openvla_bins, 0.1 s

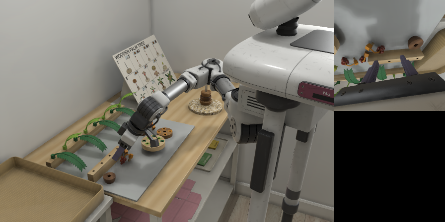R -172 147 1233, -51 69 51, -24 46 -86, 59. Base. Camera 774, -1 -89 -46

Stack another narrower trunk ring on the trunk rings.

124 137 115 128 116 122 137 128 128 128
